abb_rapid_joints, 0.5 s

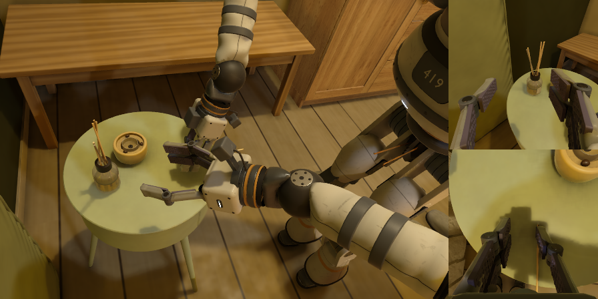R joints 106 26 45 90 -124 -32 88, 483 -149 591, 35 12 -93, 5 -99 -11, 36. L joints 85 30 82 91 -13 24 91, 570 -12 750, 72 -60 -35, -64 -77 0, 75. Torso joints 401. Camera 632 293 1182, -31 -57 -76, -94 32 14
T_ROB_R: MoveAbsJ [105.8,26.4,44.6,90.0,-123.5,-32.3,88.4], vmax, fine, tool0;
T_ROB_R: g_MoveTo 35.7;
T_ROB_L: MoveAbsJ [85.4,30.3,81.8,90.9,-12.8,24.5,90.8], vmax, fine, tool0;
T_ROB_L: g_MoveTo 74.6;
Set_torso [401.4];

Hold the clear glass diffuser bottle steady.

T_ROB_R: MoveAbsJ [109.8,26.0,40.3,98.8,-98.7,-41.1,75.9], vmax, fine, tool0;
T_ROB_L: MoveAbsJ [85.5,30.4,81.7,91.0,-12.7,24.6,90.8], vmax, fine, tool0;
